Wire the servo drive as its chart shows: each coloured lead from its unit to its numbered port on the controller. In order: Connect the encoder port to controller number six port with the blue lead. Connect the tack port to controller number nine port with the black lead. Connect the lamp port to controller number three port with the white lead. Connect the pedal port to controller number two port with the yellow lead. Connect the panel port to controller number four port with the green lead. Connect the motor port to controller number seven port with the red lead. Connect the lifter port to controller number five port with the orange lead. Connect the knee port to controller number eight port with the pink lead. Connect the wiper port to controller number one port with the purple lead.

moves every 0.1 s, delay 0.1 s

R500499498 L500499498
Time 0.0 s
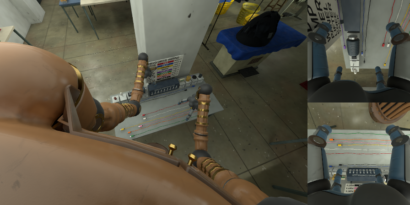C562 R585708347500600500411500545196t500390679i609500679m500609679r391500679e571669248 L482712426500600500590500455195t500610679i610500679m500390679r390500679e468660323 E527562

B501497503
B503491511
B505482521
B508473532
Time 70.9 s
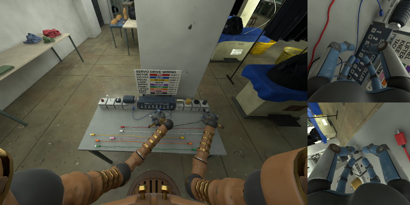C550 R637718390542566563412545513040t500470679i530500679m500529679r471500679e558676254 L500717390462565565411455492039t500529679i529500679m500471679r471500679e458673267 E500550

R493497480495523502500e516501496 L437498487495476498500
R494498480495523502500e528501498 L437499488495476499500
R494499480495523503500 L437499488495477499500
R494499481495523503500 L437500488495477498500
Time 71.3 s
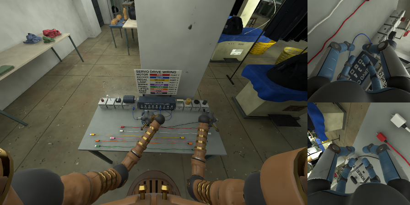C550 R635717381558571541419543539040t500470679i530500679m500529679r471500679e561676253 L473717384445571544417457466039t500529679i529500679m500471679r471500679e455674266 E500550

R494500480495523502500 L436502488495477498500
R494501480495523502500 L436503487495477499500
R495503482495522503500 L441504487496478499500
R496503484495519503500 L446505488496480499500
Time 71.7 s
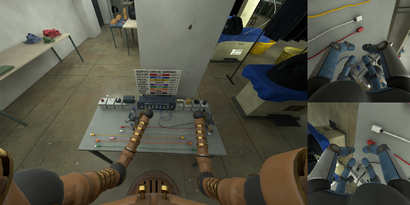C550 R633718372565574515435544562040t500470679i530500679m500529679r471500679e576675257 L445718378437575519431456443039t500529679i529500679m500471679r471500679e451674267 E500550

R497502487496515502500 L458504490497484499500
R498501491497510502500 L472503493498489499500
R498501494498506502500 L485502496
L495500498
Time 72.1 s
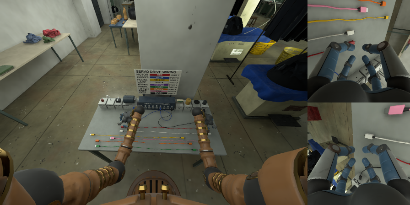C550 R632720367565576500447545571040t500470679i530500679m500529679r471500679e585673262 L430720374436577504442455432039t500529679i529500679m500471679r471500679e449673270 E500550

hold
hold
hold
hold
L499500499500499500500
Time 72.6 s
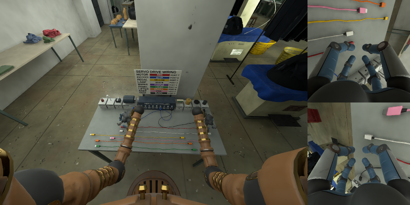C550 R632720367564577498448545572040t500470679i530500679m500529679r471500679e586673264 L429720373436577503443455431039t500529679i529500679m500471679r471500679e449673270 E500550

L499500500
L500500500500500500500
hold
hold
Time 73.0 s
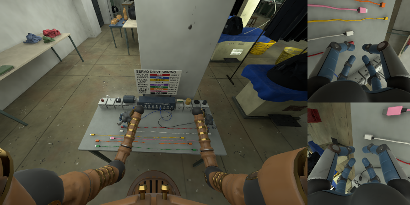C550 R632720367564577498448545572040t500470679i530500679m500529679r471500679e586673264 L429720374436577502443455431039t500529679i529500679m500471679r471500679e449673271 E500550

hold
R504507484500499499500 L493506484
R508515471500498499500 L488515470
R506519471 L488521469500499500500
R503522479501498499500 L490523477
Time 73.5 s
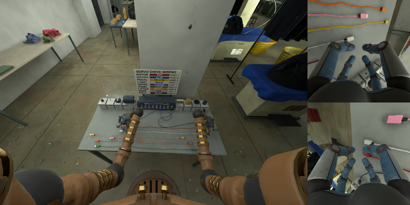C550 R634723360564577499447546571040t500470679i530500679m500529679r471500679e577675257 L426724367436577502443455431039t500529679i529500679m500471679r471500679e447675263 E500550

R502521489 L495521489
R501516496 L499516497
R501511499 L500510500
R500507499t500503500i498500500m500497500r503500500 L500506499t500497500i497500500m500503500r503500500
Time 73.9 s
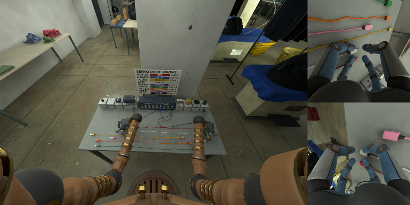C550 R636732356564576500446545571040t500470679i530500679m500529679r471500679e566676254 L425733362436577501444454431039t500529679i529500679m500471679r471500679e447676259 E500550

R499504498t500509500i492500500m500491500r508500500 L500504498t500492500i492500500m500508500r509500500
R499502498t500512500i488500500m500488500r512500500 L500503499t500493500i493500500m500507500r507500500
R499501499t500503499i497500499m500496499r503500499 L499502499t500496498i494500497m500506497r507500497
Rt500504497i493500496m500492495r507500496 Lt500494497i490500495m500510495r510500495
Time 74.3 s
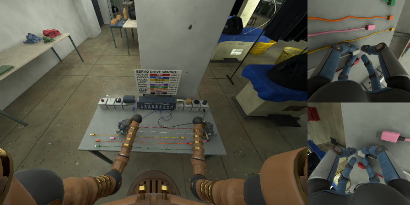C550 R636735355565576500446546571025t500478679i524500679m500523680r477500679e565676254 L424735362436577501444454431027t500523679i524500679m500476679r477500679e447676259 E500550

Rt500506495i489501493m501488492r510500493 Lt500492495i486500492m500514492r513500492
R500498499t500508496i486501493m501486493r512500494 L500498499i487499494
R500494498i488502494 L500494499t500496498m503510495r506500497
R499489498m503490495r504500498 L500489499t500499500
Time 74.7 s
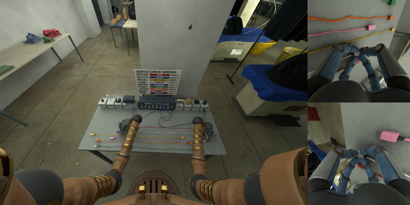C550 R636735356565576500446545571013t500485675i519496676m497518676r487500673e566676254 L425735362436577501444454431013t500515674i518504676m496482676r488500672e446676259 E500550

R498482499 L501483499
R497479499r501500499 L502479499
R498485499 L501486499r502500499
hold
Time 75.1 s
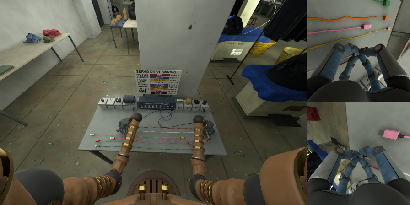C550 R635729355565576501446545571011t500487674i518495676m496516676r489500673e565676253 L425730362436577502444455431012t500514674i518504676m496482676r489500673e447676259 E500550

L499499500
L500499500
hold
hold
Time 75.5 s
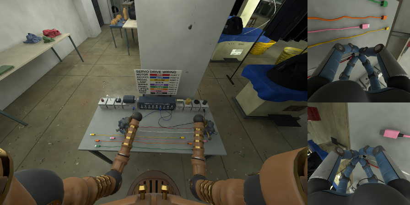C550 R635727355565576500446545571010t500487674i518495676m496516676r489500673e565676254 L425727362436577501444455431012t500514674i518504676m496482676r489500673e447676259 E500550

hold
hold
hold
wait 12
R495493510500497500500 L499496504500504500500
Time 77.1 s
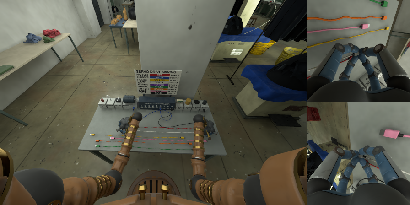C550 R635727355565576500446545571010t500487674i518495676m496516676r489500673e565676254 L425727362436577501444454431012t500514674i517505676m496482676r489500673e447676259 E500550

R488486522500492500500 L498493510501508500500
R476482530501488500500e524498507 L497490516501512500500
R463482536501484500500e522497508 L496488520501516500500
R454484534501483500500e514498508 L494487522502518500500
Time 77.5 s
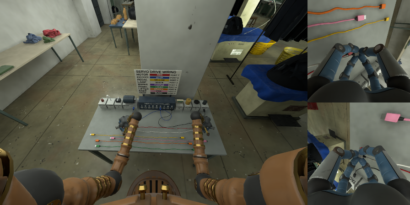C550 R627721367564576510437545563010t500487674i518495676m496516676r489500673e571676255 L425724368437577511435455439012t500514674i517505676m496482676r489500673e446676258 E500550

R447486531501483500500e507499507 L492488521502518500500
R445490526502482500500r502500499e502499505 L490489521502518501500m504508496
R444492523502482500500e500499504 L489490521502518501500
R442494521502483500500 L487491521502518500500
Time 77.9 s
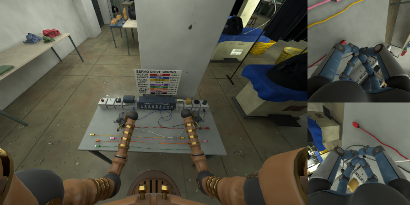C550 R604716381560575527423545544010t500487674i518495676m496516676r489500673e575675258 L421719379442576529421455459012t500514674i517505676m496482676r489500673e445676256 E500550

R441496519501482500500 L485492521502518500500
R441498517501482500500 L484493521502518500500
R441499516502483500500 L482495519502518500500
R440500515502482501500e508497512 L481496518502518500500
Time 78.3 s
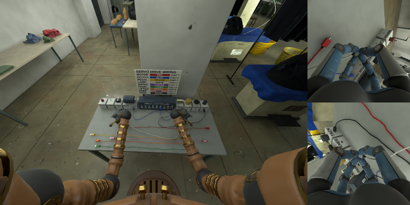C550 R577715390551575543414545523010t500487674i518495676m496516676r489500673e575675261 L415716389452575545413456481012t500514674i517505676m496482676r489500673e444676254 E500550

R440501513501482501500 L479497518502518500500
R441502513501482500500 L479499517502518500500
R440503513502482500500 L478501516502518500500
R441503511502482501500 L476502515502518500500
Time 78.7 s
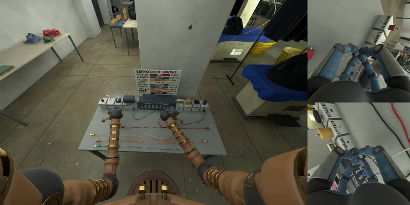C550 R550716397538573556411546500010t500487674i518495676m496516676r489500673e578673268 L407715398466574557411455504012t500514674i517505676m496482676r489500673e442676254 E500550

R441504511501482501500 L476503514502518500500
R441505511501482501500 L476505513502518499500
R440506510501482501500e501490531 L475506512502518499500
R441507509501482501500e498488532 L475508511502518500500
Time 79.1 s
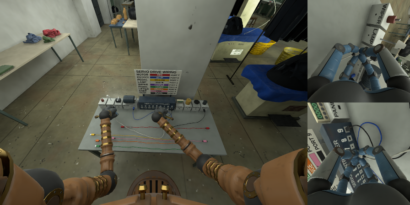C550 R523718402522573565414546478010t500487674i518495676m496516676r489500673e579670279 L397717405483573566415455528012t500514674i517505676m496482676r489500673e440676258 E500550

R442508509501482501500e494488530 L476509510502517500500
R446508508501483501500e491488528 L477509509502516500500
R452507507501485501500i492505496e491489526 L481509507501515500500
R467505505501489501500 L487505505501510500500
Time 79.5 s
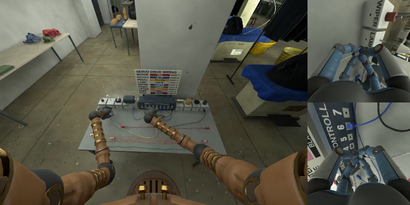C550 R500722406507572569422547459010t500487674i518495676m496516676r489500673e576665292 L388721409498572570424454545012t500514674i517505676m496482676r489500673e436674267 E500550

R480503503501493501500 L492503503501506500500e485497508
R490501501500496501500 L496501500500504500500e485498503
R497500499500498501500 Le491498502
R501499499
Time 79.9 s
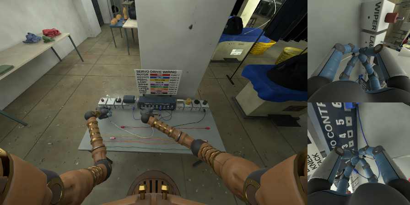C550 R488723408499571570427547451010t500487674i518495676m496516676r489500673e574662298 L384723411506571570430454554012t500514674i517505676m496482676r489500673e431672270 E500550

hold
hold
hold
hold
R503500499 L502498499
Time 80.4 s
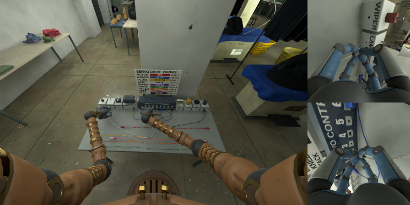C550 R488724408498571570427547451010t500487674i518495676m496516676r489500673e574662297 L384724411506571570430454554012t500514674i517505676m496482676r489500673e430672271 E500550

hold
hold
hold
hold
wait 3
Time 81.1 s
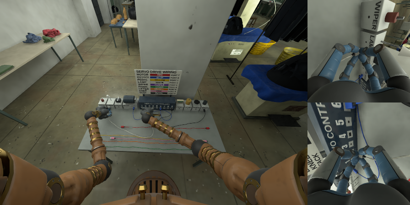C550 R488724408498571570427547451010t500487674i518495676m496516676r489500673e574662297 L384724411506571570430454554012t500514674i517505676m496482676r489500673e431672270 E500550

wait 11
R506504509 L498505509501500500500
R510509519500500501500 L495510518e486493517
R508509521 L496510519e485493517
R503507516 L498507516500499500500
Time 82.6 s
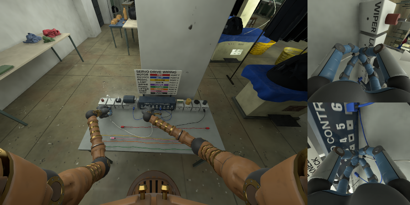C550 R491727413498571570426547451010t500487674i518495676m496516676r489500673e574661300 L382727417507571570430453554012t500514674i517505676m496482676r489500673e428671274 E500550

R501503511 L502502512
R501500508 L502499507
R502499505 L501498505
R502498503 L501498504
